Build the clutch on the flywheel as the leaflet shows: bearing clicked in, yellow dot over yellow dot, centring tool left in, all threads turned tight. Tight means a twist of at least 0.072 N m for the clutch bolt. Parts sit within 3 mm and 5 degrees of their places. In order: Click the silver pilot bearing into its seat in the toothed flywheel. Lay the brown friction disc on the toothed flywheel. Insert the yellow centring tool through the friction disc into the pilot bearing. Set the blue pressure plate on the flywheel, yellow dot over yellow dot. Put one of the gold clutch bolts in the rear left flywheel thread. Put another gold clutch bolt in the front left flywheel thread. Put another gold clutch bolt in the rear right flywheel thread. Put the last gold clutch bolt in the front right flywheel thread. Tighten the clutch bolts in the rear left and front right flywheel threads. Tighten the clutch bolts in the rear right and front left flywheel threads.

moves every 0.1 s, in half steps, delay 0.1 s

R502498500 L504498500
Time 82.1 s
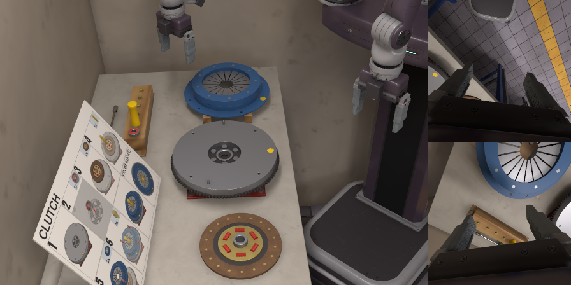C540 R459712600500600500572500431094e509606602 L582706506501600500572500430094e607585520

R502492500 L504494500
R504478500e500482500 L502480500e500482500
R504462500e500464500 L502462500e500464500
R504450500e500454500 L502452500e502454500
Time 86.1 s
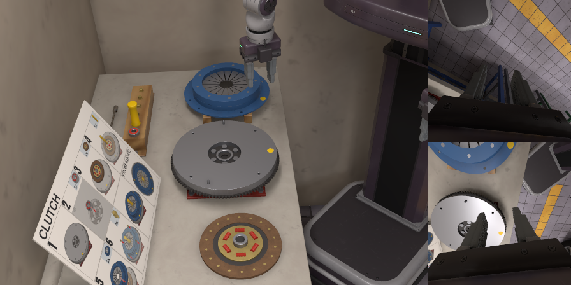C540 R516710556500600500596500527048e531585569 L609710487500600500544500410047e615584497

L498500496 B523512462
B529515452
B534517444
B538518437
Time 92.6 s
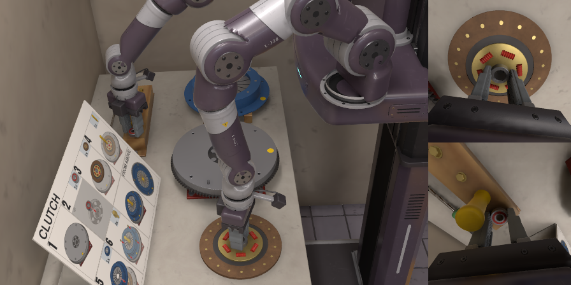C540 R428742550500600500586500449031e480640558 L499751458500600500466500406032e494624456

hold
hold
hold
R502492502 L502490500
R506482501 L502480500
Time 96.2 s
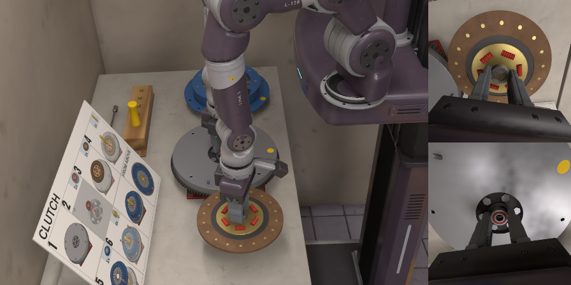C540 R490739521500600500586500449031e502613529 L500727457500600500466501406032e502600458

R502504502
R502502502
R502500502500500500510
R502498502500500500508
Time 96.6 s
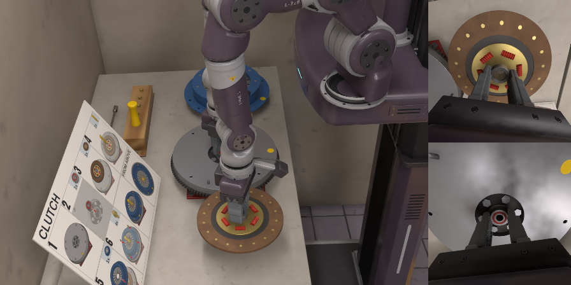C540 R490740521500600500586500449031e501614529 L500727457500600500466501406032e502600458

hold
hold
R502496502
R502488502
R504480502
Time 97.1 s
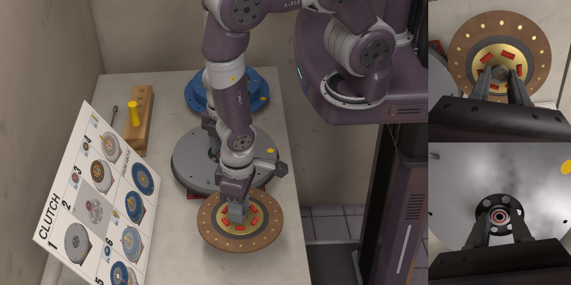C540 R490740521500600500586500449039e502613529 L500727457500600500466501406032e502600458

R504484502
hold
hold
R502498502500500500475
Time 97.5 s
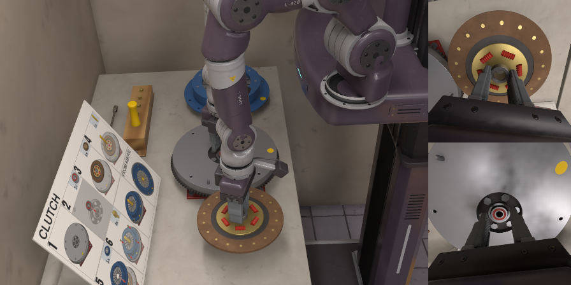C540 R491737521500600500586500449039e502612529 L500727457500600500466501406032e502600458

R502498502
hold
hold
R502500502
R502504502
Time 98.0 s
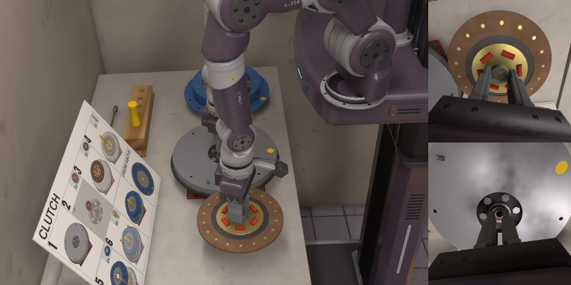C540 R490737521500600500586500449014e502612529 L500727457500600500466501406032e502600458

R502508500
R502512500
R502512502
R502512502
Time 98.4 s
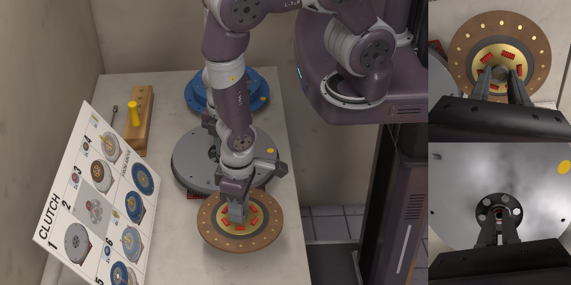C540 R490739521500600500586500449014e502613529 L500727457500600500466501406032e502600458

R502516502
R502520502
R502526504
hold
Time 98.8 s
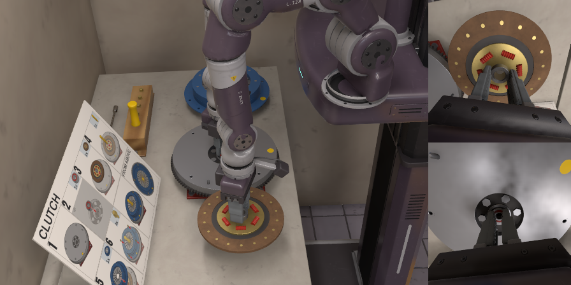C540 R490740520500600500586500449014e501614529 L500727457500600500466500406032e502600457

hold
hold
R502518502
R502508502
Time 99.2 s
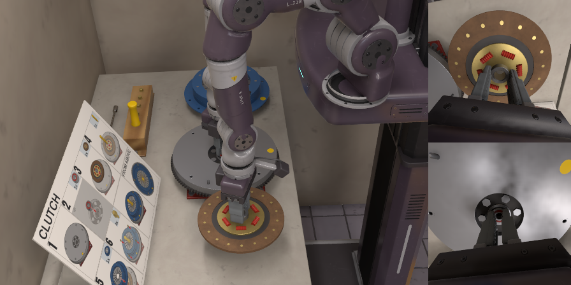C540 R490740521500600500586500449014e501614529 L500727457500600500466500406032e502600457

R500490504 L500494502
R495470508500500500532 L502494504
R478452516 L501492514
R461448527 L501492528
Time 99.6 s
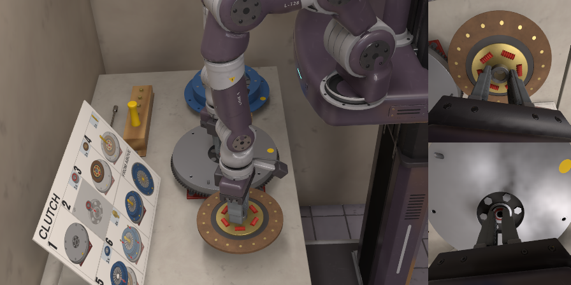C540 R489737521500600500586500450019e502612530 L499728457501600500466501406032e502600458

R438452540 L497494552
R419458553 L491498574
R406462560 L487498593
R402462561500500500500 L486500605
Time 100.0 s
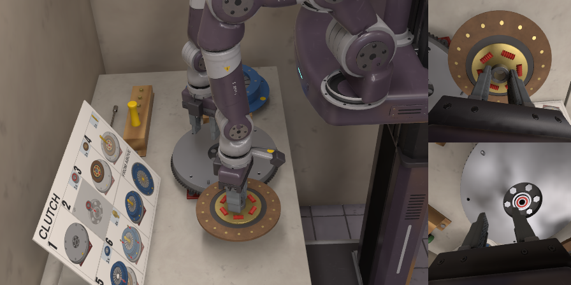C540 R477727529500600500586500450046e498604540 L499728467500600500466500406032e499600467

R404464561500502500500 L486498609
R406468560 L488498609
R410476556502508502500 L490498608
R415484552502514502500e486514523 L486498605e502506591
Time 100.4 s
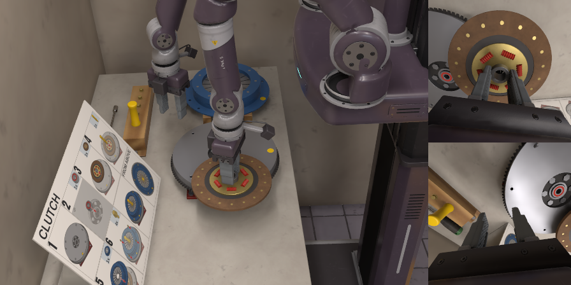C540 R455720542501600499586499449046e491603553 L496729490501600499467500406032e499601490

R419494549502520502500 L487500601
R424500545500522500500 L487500595
R434504540500522500500 L489500579
R445502535502518502500 L492498562
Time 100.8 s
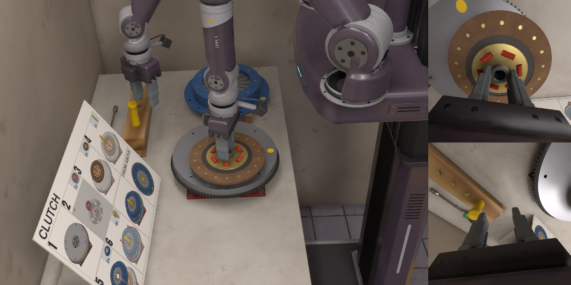C540 R438718554501600499578499438046e485610561 L493730512501600500467500406032e500603508

R462502525502514502500 L496496540
R479500512500510502500 L498496522
R492500503 L499496508
L500494502
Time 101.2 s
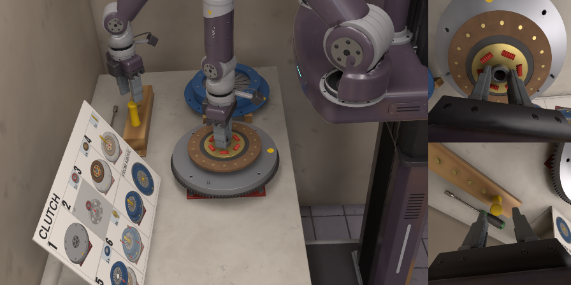C540 R429718560500600499571499430046e482617564 L492731521501600500466500406032e502604514

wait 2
R502498500
hold
L502496498
L502496496
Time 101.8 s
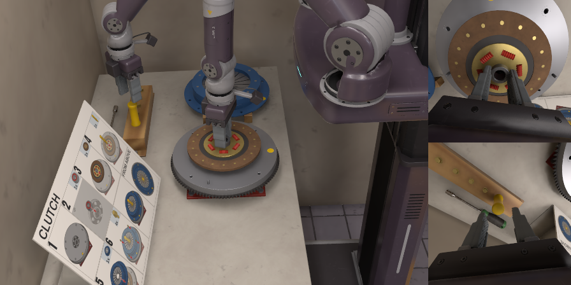C540 R428719560500600500571500429046e482617565 L492731522500600500466500406032e502604515

hold
hold
hold
R502504500 L502498498
R502512500502500500500 L502504496
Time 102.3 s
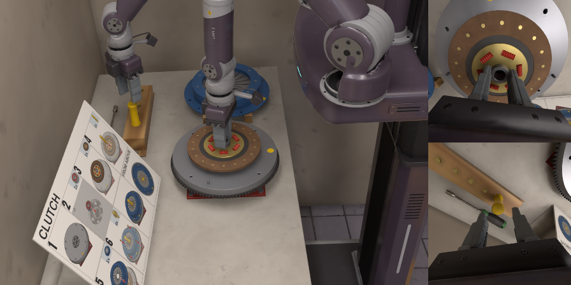C540 R428719560500600500571500429046e482617565 L492731521500600500466500406032e502605514

R502520502 L503510494
R500524502 L503512494
R502526502 L502508496
R502524500 L502504498
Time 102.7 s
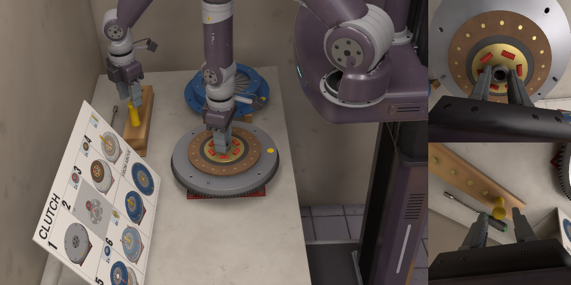C540 R428724561500600500571500429046e481621565 L492734521500600500466500406032e501607514

R504522500
R502518498
R502514498
R502508498
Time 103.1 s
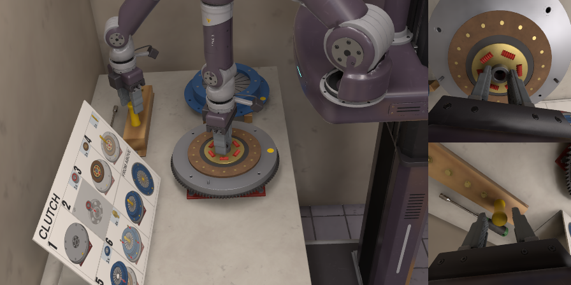C540 R428729561500600500571500429046e481626565 L492735521500600500466500406032e501608515

R502502500
hold
hold
hold
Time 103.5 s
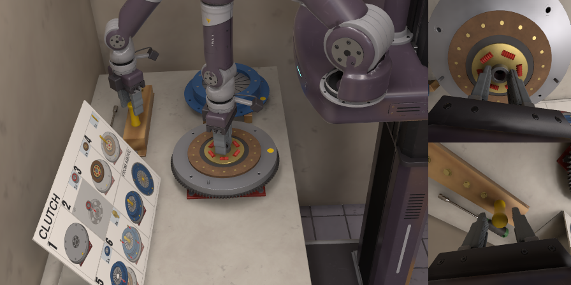C540 R428730561500600500571500429046e481627565 L492735521500600500466500406032e501608515

hold
R502498498500500500460 L502498498500500500510
R502498498500500500460 L502498498500500500509
R502498498500500500460
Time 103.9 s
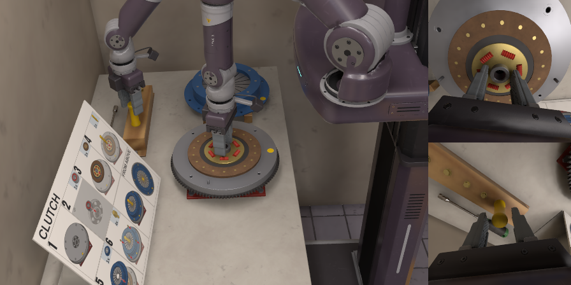C540 R428730561500600500571500429029e480627565 L492735520500600500466500406042e501608515

R502498500500500500490
R502498500500500500490
R502498500500500500490
hold
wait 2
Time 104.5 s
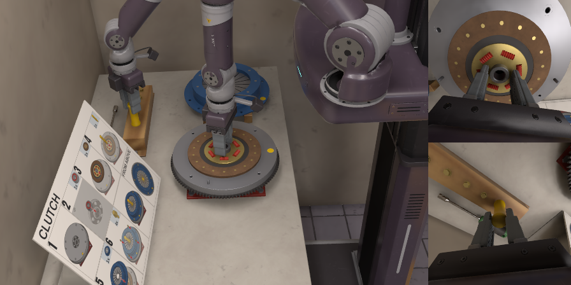C540 R428730561500600500571500429025e480627565 L492735520500600500466500406041e501608514

hold
R502488498 L502490500
R504476498 L502480498
R504458498 L503466488
R504444498 L504456474500498502509
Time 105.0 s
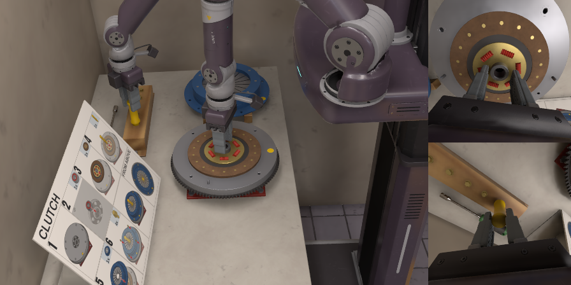C540 R428727561500600500571500429025e481625565 L492732520501600500466500406041e501607514

R511434493 L503450446500496502500
R523430486 L504450418500494500500e507452426
R545436472 L504454392500492500500e515458405
R568448458e532424477 L505456376500492500500e520462393
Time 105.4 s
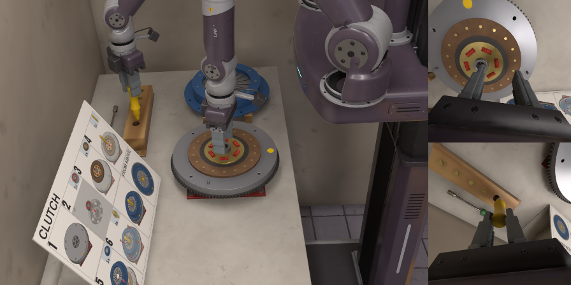C540 R431713559499600500571500429025e484613564 L492722507500600500469500405050e503597504

R591462446e516456483 L506456370500492500500e518462393
R604472437 L504458372500492500500
R613484434 L505462380498492498500
R613490434 L506466394498494500500
